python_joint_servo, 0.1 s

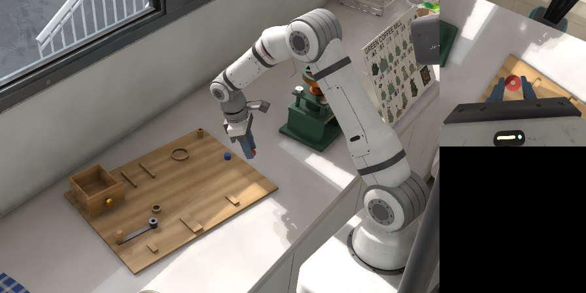R joints 4 39 102 -14 57 -26, 538 -76 143, -29 -18 -94, -53 85 0, 34. Torso joints 536. Base. Camera -281 953 1233, 52 -57 -64, -73 -69 2
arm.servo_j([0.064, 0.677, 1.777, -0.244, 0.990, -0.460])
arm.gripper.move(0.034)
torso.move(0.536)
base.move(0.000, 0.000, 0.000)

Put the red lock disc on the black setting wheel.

arm.servo_j([0.131, 0.639, 1.735, -0.286, 1.048, -0.575])
arm.gripper.move(0.000)
